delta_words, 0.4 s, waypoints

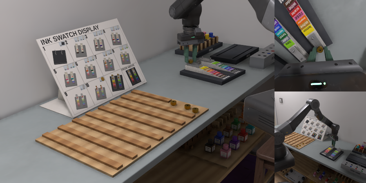R 218 501 1610, 0 100 0, -95 0 -30, 27. Base. Camera 566, -2 37 93, 100 4 0

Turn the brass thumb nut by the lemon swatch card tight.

R away 1 tipaway 0 close 27 B500500500
